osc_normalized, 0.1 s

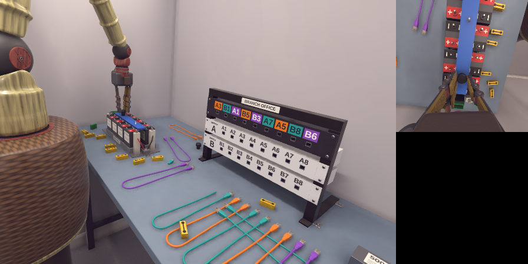R 516 253 147, 0 1 -100, -100 1 0, 26. Base. Camera -89 -748 440, 73 60 -33, 65 -75 9

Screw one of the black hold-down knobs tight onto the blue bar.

[0.000, -0.005, 0.000, -0.005, 0.000, -0.314, 0.80, 0.000, 0.000, 0.000]
